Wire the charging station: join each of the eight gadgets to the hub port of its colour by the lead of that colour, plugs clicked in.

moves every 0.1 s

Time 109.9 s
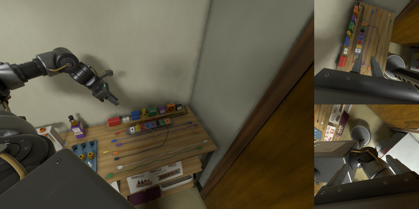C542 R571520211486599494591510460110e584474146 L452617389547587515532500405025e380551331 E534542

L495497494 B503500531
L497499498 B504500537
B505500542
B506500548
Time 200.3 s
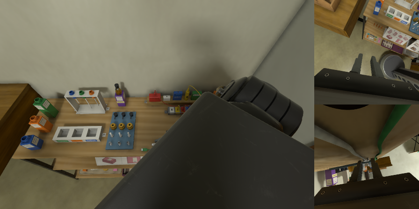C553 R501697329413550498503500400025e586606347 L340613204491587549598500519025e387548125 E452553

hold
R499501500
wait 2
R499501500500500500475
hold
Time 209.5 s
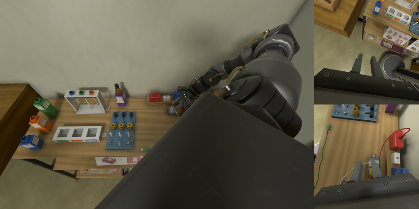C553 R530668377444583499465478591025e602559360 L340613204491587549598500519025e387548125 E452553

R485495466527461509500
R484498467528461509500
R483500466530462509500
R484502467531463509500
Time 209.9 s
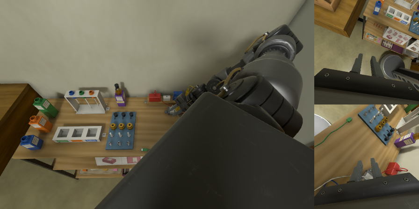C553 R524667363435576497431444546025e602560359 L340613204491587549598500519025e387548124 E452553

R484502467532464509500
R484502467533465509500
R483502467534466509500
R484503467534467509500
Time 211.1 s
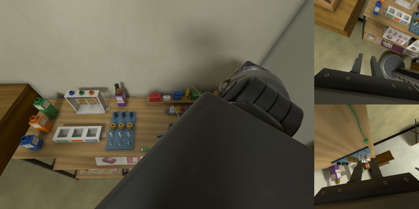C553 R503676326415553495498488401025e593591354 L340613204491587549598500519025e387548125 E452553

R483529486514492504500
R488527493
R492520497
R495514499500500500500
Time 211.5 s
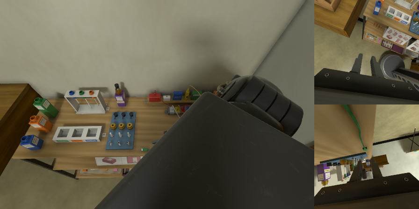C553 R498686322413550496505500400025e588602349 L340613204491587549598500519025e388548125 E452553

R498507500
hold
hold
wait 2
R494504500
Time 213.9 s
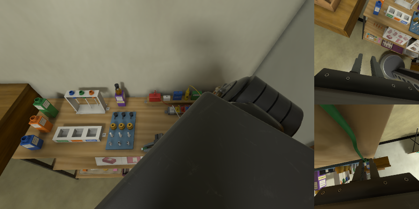C553 R486693321414551496504500400016e579611347 L340613204491587549598500519025e388548124 E452553

R506453501497502499500
R511443503489506497500
R516438506481512494500
R525442512471519493500
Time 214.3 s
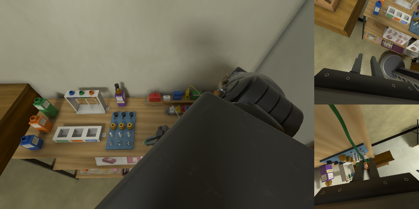C553 R491671323417555497492482402016e587596355 L340613204491587549598500519025e387548125 E452553

R533449519465524492500
R542462527462528492500
R549474533462529491500
R553488536462530492500
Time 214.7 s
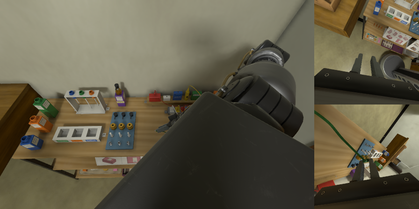C553 R509656334423563497455441433016e600571359 L340613204491587549598500519025e387548125 E452553

R554497537463531492500
R554502538464533491500
R554504538465533491500
R554505539466534491500
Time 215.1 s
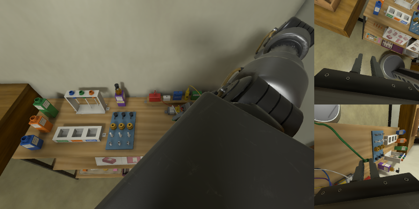C553 R530657349429570497430429493016e607553357 L340613204491587549598500519025e387548125 E452553

R554505538467535491500
R554504538468536491500
R554504538469537491500
R554505538470538491500
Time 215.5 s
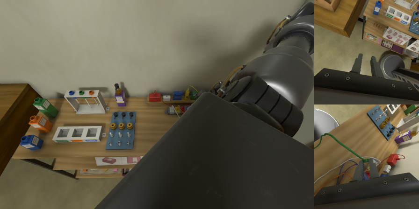C553 R552659365437578498435449556016e609544355 L340613204491587549598500519025e387548125 E452553

R555505538471538492500e505494495
R555507538472539492500
R553510538474539492500
R551519535477536492500
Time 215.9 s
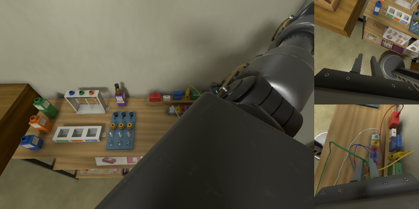C553 R574662380445583499473484595016e610543354 L340613204491587549598500519025e387548125 E452553

R548527533481531493500
R536536526488521495500
R524541518494511497500
R512540509498504499500
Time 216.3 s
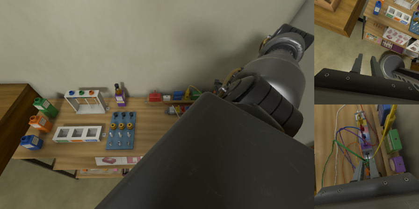C553 R587676389450586499497500600016e606557357 L340613204491587549598500519025e387548124 E452553

R505534503
R501524500
R500516499
R500508499
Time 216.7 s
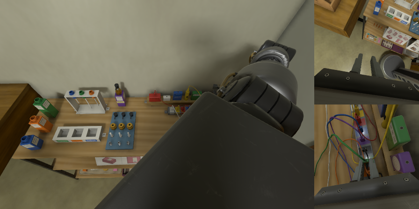C553 R588685390449586499498500600016e603570357 L340613204491587549598500519025e387548125 E452553

hold
R500501500
hold
hold
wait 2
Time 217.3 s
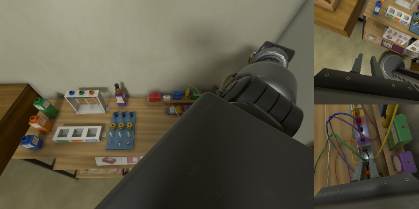C553 R588685390449586499498500600016e603570357 L340613204491587549598500519025e387548125 E452553

R500492500
R501484500
R502472500
R502465498
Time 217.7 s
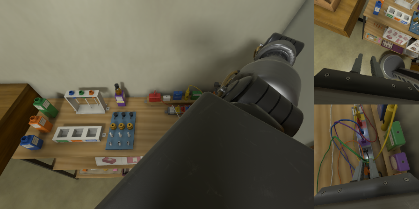C553 R588678389450586499498500600016e604564357 L340613204491587549598500519025e387548124 E452553

R502460497
R505462495
R512468491
R521476486499500500500
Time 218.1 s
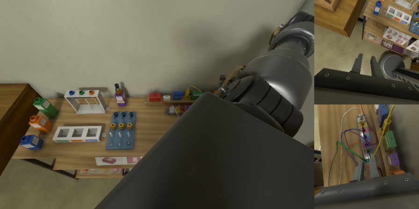C553 R592664387450587499498500600016e609548355 L340613204491587549598500519025e388548125 E452553

R528487480
R531496478
R530507479
R526516483
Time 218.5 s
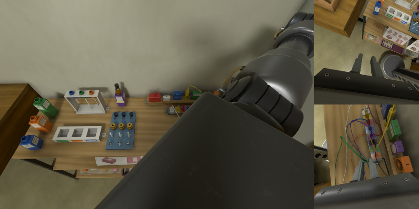C553 R603663379450587499498500600016e610547354 L340613204491587549598500519025e387548125 E452553

R517527490
R508535496
R500539500
R496539501
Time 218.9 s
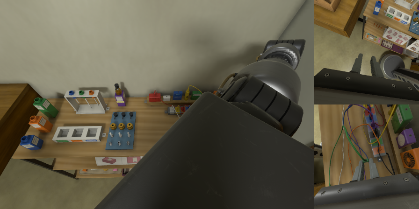C553 R606677377450586498498501600016e607565354 L340613204491587549598500519025e387548124 E452553

R486532501
R475524502
R467513503
R463506504
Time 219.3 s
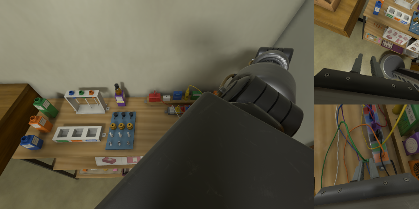C553 R596686378450586499498500600016e604572355 L340613204491587549598500519025e387548125 E452553

R464501509
R469500515
R484499522
R497499525
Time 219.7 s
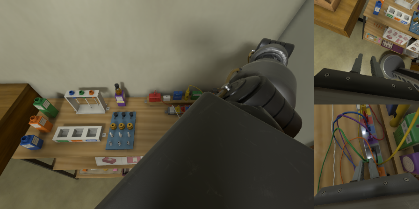C553 R587685385450587499498501600016e602568358 L340613204491587549598500519025e388548125 E452553

R504498522
R504499515
R503498509
hold
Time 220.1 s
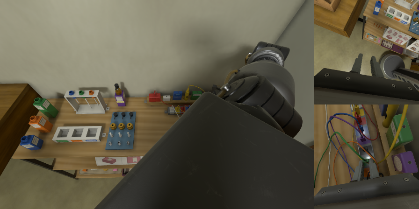C553 R587685389450586498498501600016e600571359 L340613204491587549598500519025e387548125 E452553

hold
hold
hold
hold
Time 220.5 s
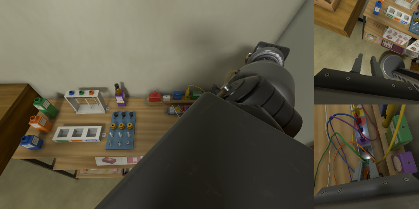C553 R587685390450586498498501600016e600571359 L340613204491587549598500519025e387548125 E452553

hold
hold
hold
hold
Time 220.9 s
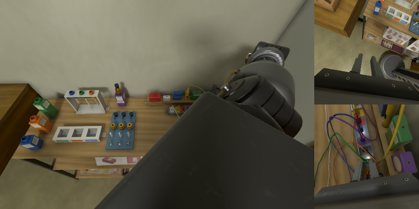C553 R588685390450586498498501600016e600571359 L340613204491587549598500519025e387548125 E452553

R505501502
R508502502
R508504502
R505505501
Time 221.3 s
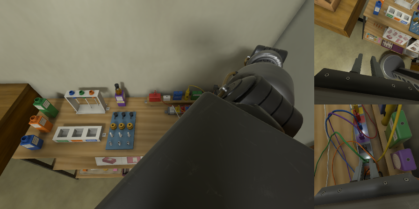C553 R590686390450586498498501600016e600573358 L340613204491587549598500519025e387548125 E452553

R503505501
R501504501
R498502501
R495502500
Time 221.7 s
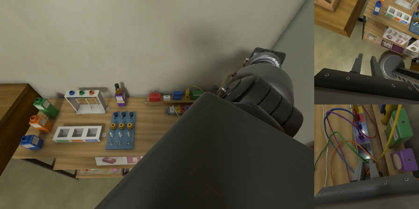C553 R589687390450586499498500600016e600575358 L340613204491587549598500519025e388548125 E452553

R492501500
R490501500
R489500500
R489500500
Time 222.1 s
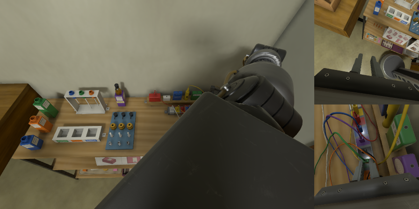C553 R585687390450587499498500600016e599573359 L340613204491587549598500519025e387548125 E452553

R492500500
R494500501
R496500501
R497499501
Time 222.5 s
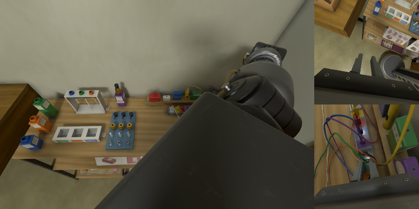C553 R584688390450587499499501600016e599572359 L340613204491587549598500519025e387548125 E452553

R501499501
R506498502
R508499501
R508499501
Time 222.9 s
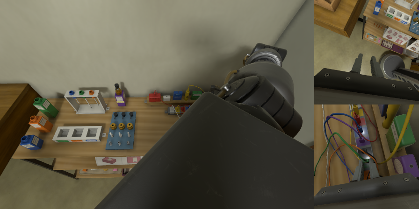C553 R586687390450587499498500600016e599572359 L340613204491587549598500519025e387548125 E452553

R506500500
R504500500
R502500500
hold
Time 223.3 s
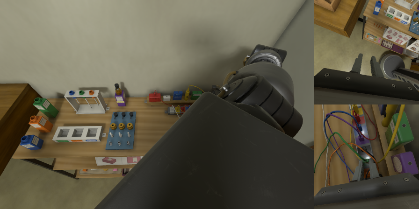C553 R588687390450587499498500600016e600573358 L340613204491587549598500519025e387548125 E452553

hold
hold
hold
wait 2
R499496500
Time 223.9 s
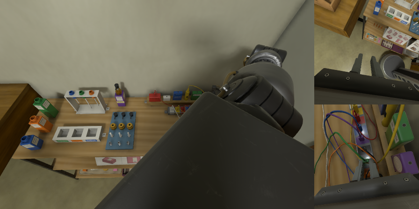C553 R587687390450587499498500600016e600573358 L340613204491587549598500519025e387548125 E452553

R499491498
R500491494
R500493489
R501497486
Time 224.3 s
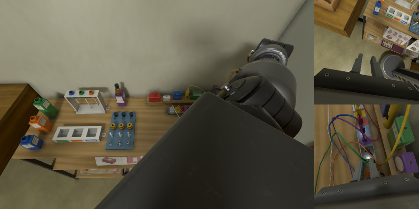C553 R587684387450587499498500600016e601568358 L340613204491587549598500519025e387548125 E452553

R502498486
R502500486
R503500486
R506502489
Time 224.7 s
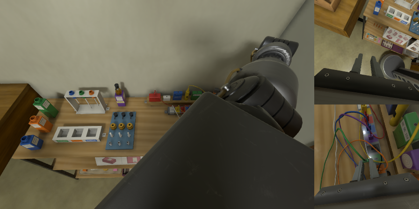C553 R588684382450587499498500600016e603566358 L340613204491587549598500519025e387548124 E452553

R508504493
R507508497
R503509500
R496507504
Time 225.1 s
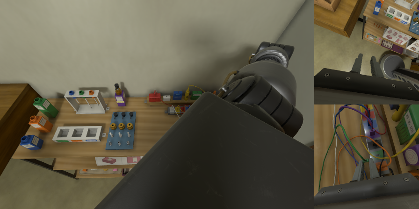C553 R590687381450586499498501600016e602570357 L340613204491587549598500519025e387548125 E452553

R490503505
R487501506
R487500507
R488500508
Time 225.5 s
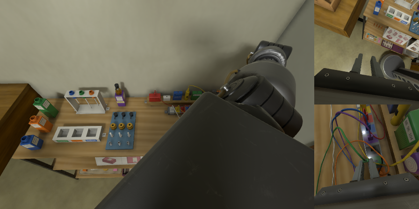C553 R585687383450586499498500600016e601570358 L340613204491587549598500519025e387548125 E452553

R489500510
R493501511
R495500513
R499500513501500500500
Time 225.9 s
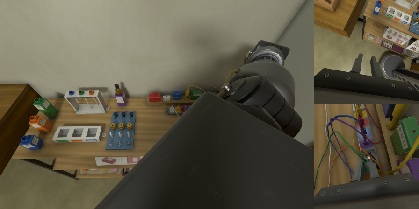C553 R583687388450587499498500600016e600570359 L340613204491587549598500519025e387548124 E452553

R502500512
R507500508
R511499503
R512499500
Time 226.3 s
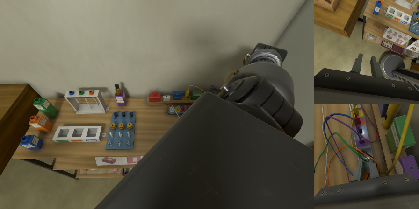C553 R585687390450586499498500600016e600573359 L340613204491587549598500519025e388548125 E452553

R510499499
hold
hold
hold
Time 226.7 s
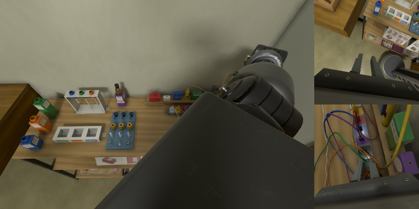C553 R587687390450586499498500600016e600573358 L340613204491587549598500519025e387548125 E452553

hold
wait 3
R497500500
R493501501
R490501502
